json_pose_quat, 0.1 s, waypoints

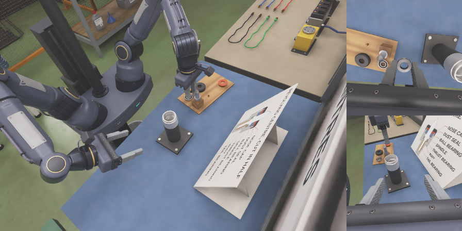R 467 -184 245, 24 86 -45, 96 -27 0, 80. L 469 139 179, 0 1 -100, 0 -100 -1, 28. Base. Camera 850 -328 832, -45 41 -79, 79 60 -14
{"right": {"position": [0.467, -0.184, 0.245], "rotation": [0.318, -0.679, -0.516, -0.414], "gripper": 0.080}, "left": {"position": [0.469, 0.139, 0.179], "rotation": [0.004, -1.000, 0.002, 0.001], "gripper": 0.028}, "base": [0.000, 0.000, 0.000]}

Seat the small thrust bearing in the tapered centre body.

{"right": {"position": [0.467, -0.184, 0.244], "rotation": [0.316, -0.680, -0.516, -0.414]}, "left": {"position": [0.465, 0.067, 0.198], "rotation": [-0.002, -1.000, 0.000, 0.001], "gripper": 0.021}, "base": [0.001, -0.001, 0.001]}
